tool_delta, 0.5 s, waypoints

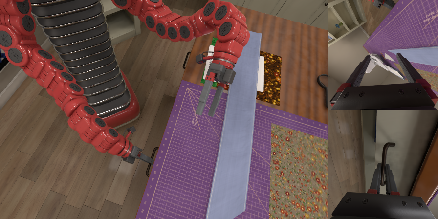R 9 801 124, 73 64 -24, 61 -77 -20, 11. L 161 490 226, -26 54 -80, 64 72 27, 80. Camera 848, 6 90 42, 100 -7 0

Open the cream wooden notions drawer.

R500472476501500500489 L499501500
